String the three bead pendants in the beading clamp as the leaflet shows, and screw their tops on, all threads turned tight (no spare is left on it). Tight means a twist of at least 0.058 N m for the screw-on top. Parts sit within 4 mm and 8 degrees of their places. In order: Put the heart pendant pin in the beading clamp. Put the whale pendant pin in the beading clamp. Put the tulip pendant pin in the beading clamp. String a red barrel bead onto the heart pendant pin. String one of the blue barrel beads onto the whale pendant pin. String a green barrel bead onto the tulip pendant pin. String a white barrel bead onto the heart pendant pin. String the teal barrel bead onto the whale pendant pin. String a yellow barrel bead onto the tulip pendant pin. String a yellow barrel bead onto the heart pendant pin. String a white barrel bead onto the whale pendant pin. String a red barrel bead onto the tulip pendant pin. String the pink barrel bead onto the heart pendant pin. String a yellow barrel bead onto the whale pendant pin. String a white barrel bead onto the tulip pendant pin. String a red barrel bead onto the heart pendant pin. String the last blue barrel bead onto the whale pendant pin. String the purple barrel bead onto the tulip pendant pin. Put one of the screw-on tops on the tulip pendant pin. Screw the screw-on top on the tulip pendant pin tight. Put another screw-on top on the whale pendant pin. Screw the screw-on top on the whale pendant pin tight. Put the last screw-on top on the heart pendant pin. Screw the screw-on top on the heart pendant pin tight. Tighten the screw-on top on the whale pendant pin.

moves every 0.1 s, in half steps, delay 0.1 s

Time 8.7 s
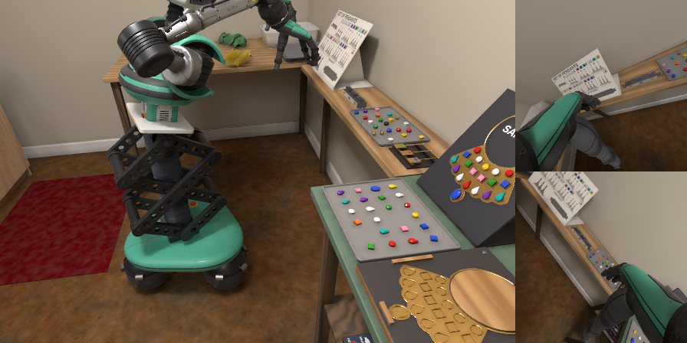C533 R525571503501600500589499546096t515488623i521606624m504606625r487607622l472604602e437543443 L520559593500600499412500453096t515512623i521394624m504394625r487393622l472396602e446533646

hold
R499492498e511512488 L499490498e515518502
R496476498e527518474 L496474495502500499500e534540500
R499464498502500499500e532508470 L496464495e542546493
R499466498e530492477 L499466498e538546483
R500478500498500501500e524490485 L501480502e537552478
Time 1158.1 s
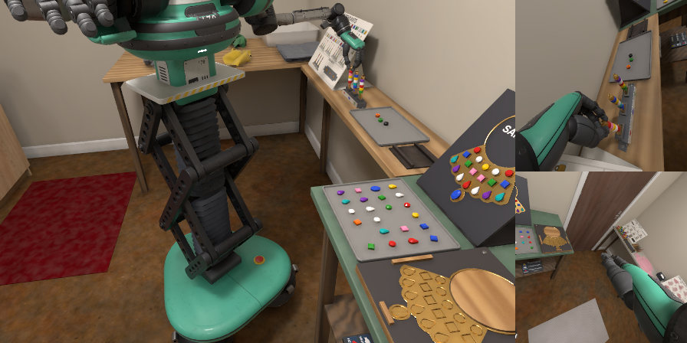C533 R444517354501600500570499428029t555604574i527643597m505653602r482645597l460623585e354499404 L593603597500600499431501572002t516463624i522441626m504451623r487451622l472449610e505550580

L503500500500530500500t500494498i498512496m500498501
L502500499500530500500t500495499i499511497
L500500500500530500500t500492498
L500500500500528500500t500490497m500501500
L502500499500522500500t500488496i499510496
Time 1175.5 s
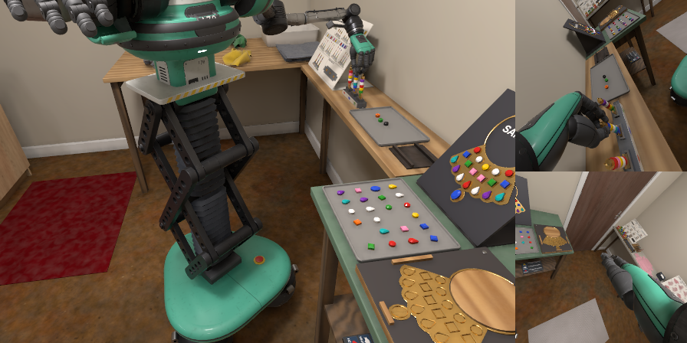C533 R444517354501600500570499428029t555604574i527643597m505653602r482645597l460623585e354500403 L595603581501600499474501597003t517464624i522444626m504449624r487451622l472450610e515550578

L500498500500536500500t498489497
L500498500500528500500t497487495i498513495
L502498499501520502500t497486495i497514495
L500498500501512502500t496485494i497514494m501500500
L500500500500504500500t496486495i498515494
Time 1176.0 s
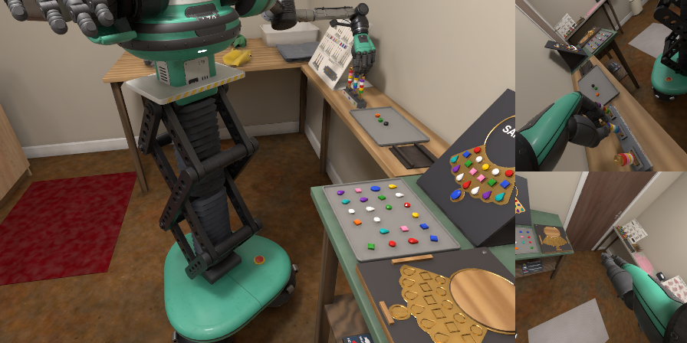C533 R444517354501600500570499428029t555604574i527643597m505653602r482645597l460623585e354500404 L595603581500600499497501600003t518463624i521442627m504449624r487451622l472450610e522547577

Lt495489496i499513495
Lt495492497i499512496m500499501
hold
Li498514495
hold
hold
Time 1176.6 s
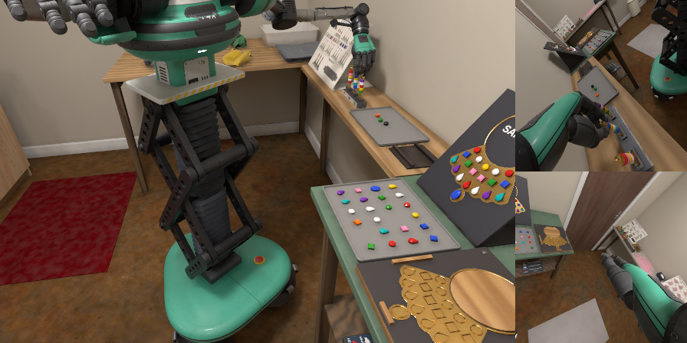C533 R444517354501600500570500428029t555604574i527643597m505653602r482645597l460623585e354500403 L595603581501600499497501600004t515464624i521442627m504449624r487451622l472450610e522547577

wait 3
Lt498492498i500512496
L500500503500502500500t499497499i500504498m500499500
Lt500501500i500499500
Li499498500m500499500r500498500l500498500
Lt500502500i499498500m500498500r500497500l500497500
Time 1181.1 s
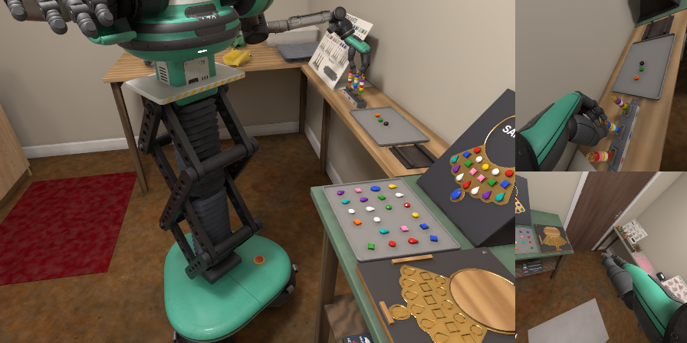C533 R444517354501600500570499428029t555604574i527643597m505653602r482645597l460623585e354500403 L595603582501600499415501552005t515462624i521438625m504447624r487448621l472445610e495558576

Lt501491497i499509497
Lt501490496m500501499
hold
L500498500500506500500
L500498500500516500500t502490497i500509497
L498500501502526499500t502489497
L498500501500534500500i500510497
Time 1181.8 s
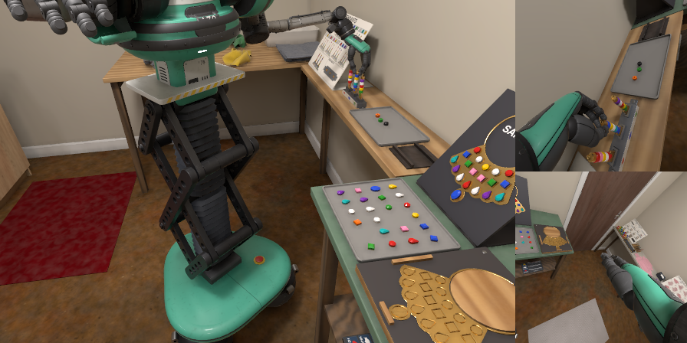C533 R444517354501600500570499428029t555604574i527643597m505653602r482645597l460623585e354500403 L595603582501600499419501559004t515461624i521438625m504447624r487448621l472445610e497557576

L500498503500538500500m500501500
L501500502500538500500t500490497
L501500502500538500500
L500500503501538502500t498495498i499508498m500498501
L500500500501538502500t499493498i499509498m500499501
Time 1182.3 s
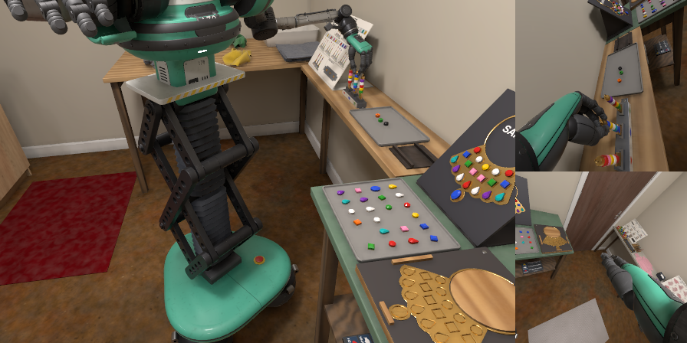C533 R444517354501600500570499428029t555604574i527643597m505653602r482645597l460623585e354500403 L595603582501600499444501583003t517461624i522438626m504448624r487448621l472445610e507553578

L502498499500538500500t499492497i499510497
L503498500500538500500t499490496
L501500502500538500500t499489496i499511496m500501500r500501500l500501500
L500500500500538500500t498489496
L502498499500536500500i499512496
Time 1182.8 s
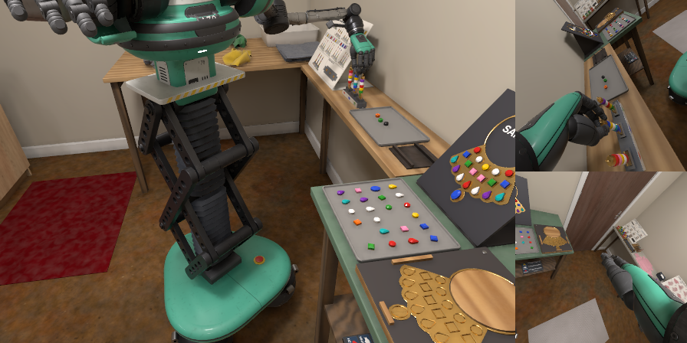C533 R444517354501600500570499428029t555604574i527643597m505653602r482645597l460623585e354500403 L595603582502600499477501597003t517461624i521438626m504448625r487448621l472446610e517549577

L502498499501528502500t497489496
L500498500501520502500t497488496i500512496
L500498500500510500500
Li500513496
Lt498486495
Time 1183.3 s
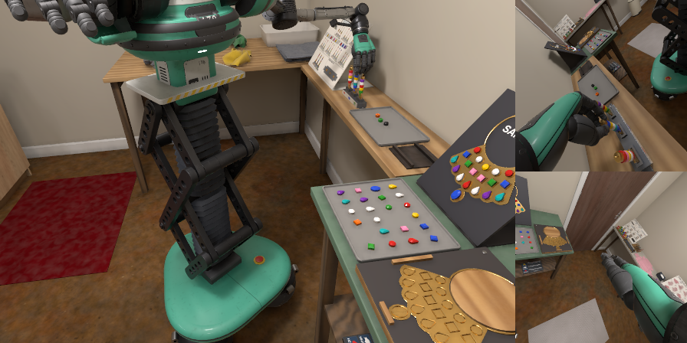C533 R444517354501600500570500428029t555604574i527643597m505653602r482645597l460623585e354500403 L596603582501600499496501600002t516460624i521438626m504449624r487449621l472446610e522547577

Li499514495
Lt498486495i498515495m501501499l500501500
Lm501502499
hold
hold
Lt498489496i500514495m500501500
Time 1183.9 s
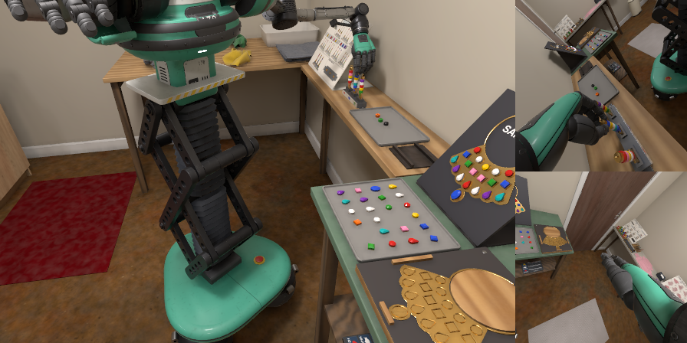C533 R444517354501600500570499428029t555604574i527643597m505653602r482645597l460623585e354500403 L595603582501600499496501600002t516460624i522438626m504449625r487449621l472447610e522547577

Lt498491497i500513496m500499500
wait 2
L500500500
hold
Lt498492497i498510496
L500500503500502500500t499497499i499504499
L500500503501504502500t500501500i500499500
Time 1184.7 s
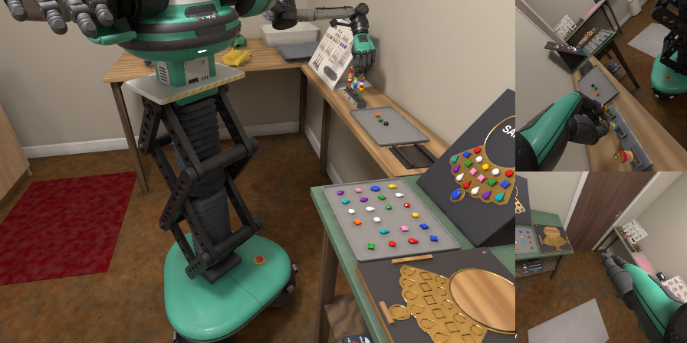C533 R444517354501600500570499428029t555604574i527643597m505653602r482645597l460623585e354500403 L595603582501600499497501600003t516460624i521438626m504448624r487449621l472447610e522547577

Lt500501500i501499500m500498500r500498500l500498500
L500500500500500500500t500502500i500499500m500497500r500497500l500497500
Lt500502500i500499500m500496501r500496500l500496500
Lt500506500i500496500m500492501r500494500l500494500
Lt499510500i499492499m500487501r500492500l499489500
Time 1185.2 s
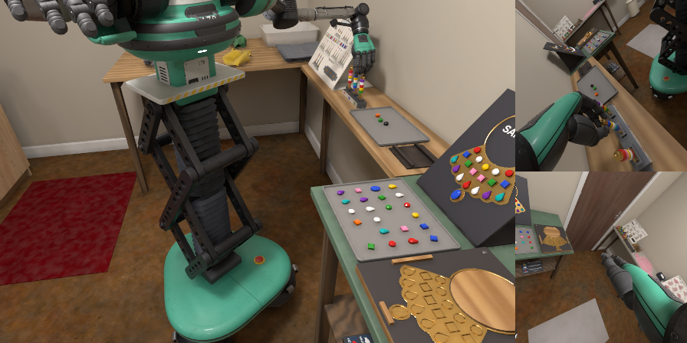C533 R444517354501600500570499428029t555604574i527643597m505653602r482645597l460623585e354500403 L595603582501600499498501600010t516464624i522435626m504444625r487444621l472443610e523546577

Li499494499r500491500l499489500
Li499499499m500494500r500491500l500491500
Lt500503500i500503500
Li500504500
hold
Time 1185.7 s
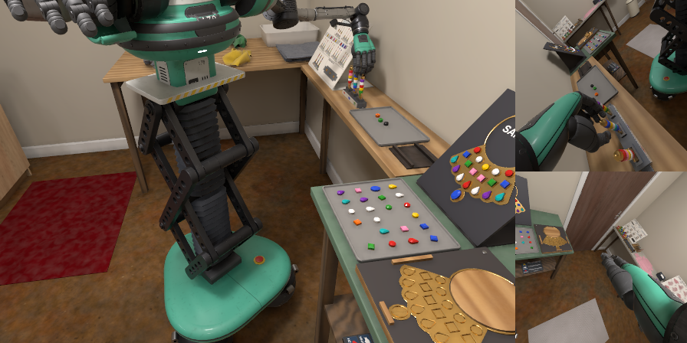C533 R444517354501600500570499428029t555604574i527643597m505653602r482645597l460623585e354500403 L595603582501600499498501600025t515473624i521432625m504434625r487433621l472431610e523546577

hold
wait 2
L500480500e495488507
L500458500
L502440499
L500436497500498500500t500503500i500497500m500497500r500497500l500497500
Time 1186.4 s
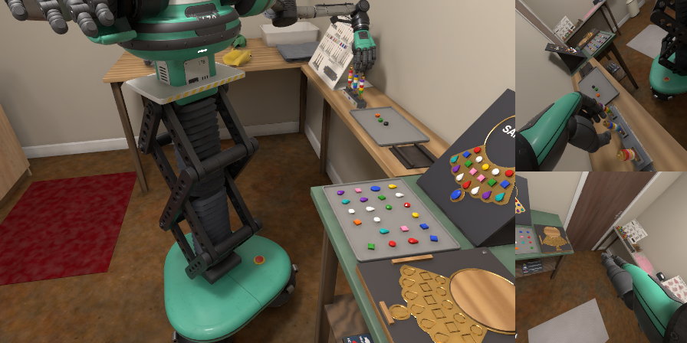C533 R444517354501600500570499428029t555604574i527643597m505653602r482645597l460623585e354499404 L595597582501600499498501600025t515473624i521433625m504434625r487433621l472431610e522544578

L503444492500484500500t500509500i500492500m500491500r500491500l500491500
L504458489498470501500t500514500i500487500m500486500r501488501l501488500
L507468486498466501500t500515500i500486500m500485500r501487501l501488500
L507472483500464500500t500510500r500490500
L507472483500464500500l500495499
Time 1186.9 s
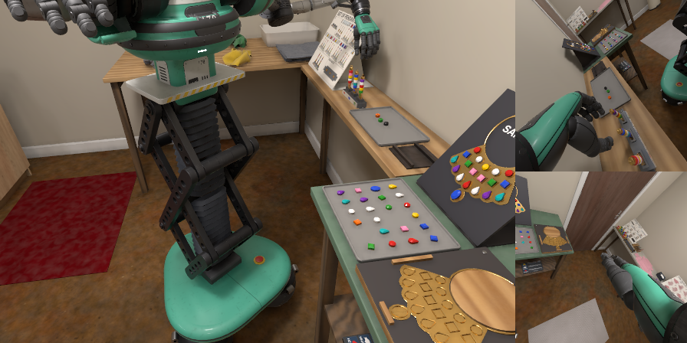C533 R444517354501600500570500428029t555604574i527643597m505653602r482645597l460623585e354499404 L597584580501600499477501597054t515488624i521419625m504418625r488419622l473417610e515545580

L507472483500464500500e470506505
L508472482500464500500l500498500
L507472483500464500500
L507472483499464498500
L507472483499464498500
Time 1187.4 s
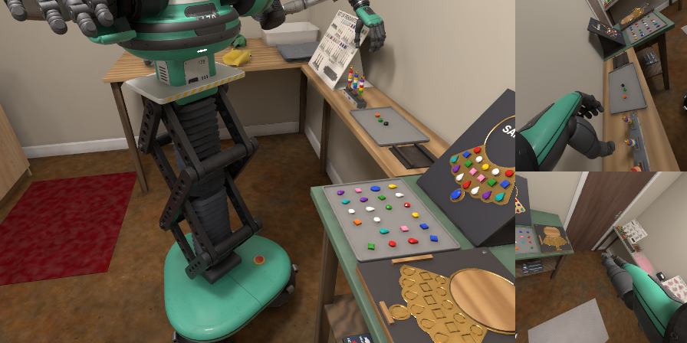C533 R444517354501600500570500428029t555604574i527643597m505653602r482645597l460623585e354499404 L598577575501600500445500584060t515491624i521416625m504416625r487415621l473413609e508548581

L507476486500468500500
L505480488500476500500
L503488492500486500500
L500496497500494500500
L500500500
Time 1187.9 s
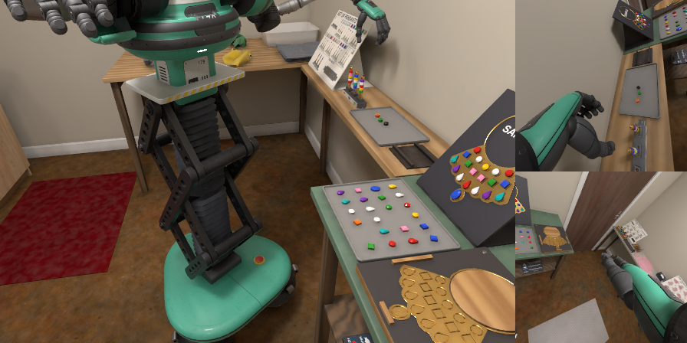C533 R444517354501600500570500428029t555604574i527643597m505653602r482645597l460623585e354499404 L600572572501600500428501569060t515491624i521416625m504416625r487415621l473413610e505548581

hold
L500498500500500500500
hold
hold
hold
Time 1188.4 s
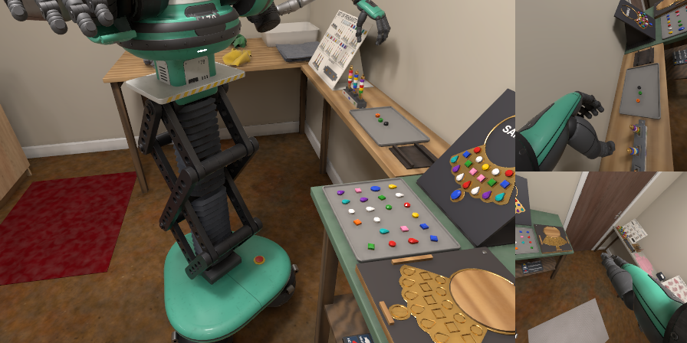C533 R444517354501600500570499428029t555604574i527643597m505653602r482645597l460623585e354499404 L600572572501600500427501569060t515491624i521416625m504416625r487415621l473413610e505548581

hold
hold
hold
hold
hold
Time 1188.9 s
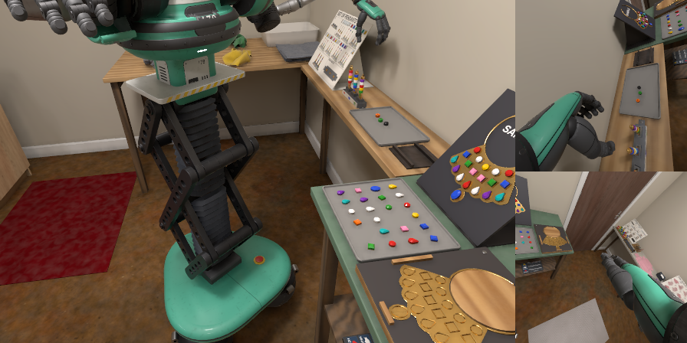C533 R444517354501600500570499428029t555604574i527643597m505653602r482645597l460623585e354499404 L600572572501600500427501569060t515491624i521416625m504416625r487415621l473413610e505548581

hold
hold
hold
hold
hold
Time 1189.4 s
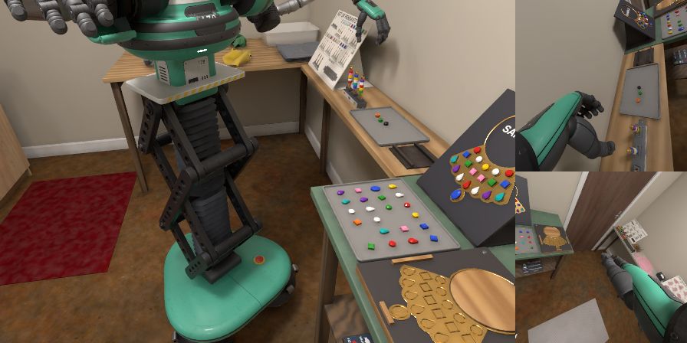C533 R444517354501600500570499428029t555604574i527643597m505653602r482645597l460623585e354499404 L600572572501600500427501569060t515491624i521416625m504416625r487415621l473413610e505548581

done
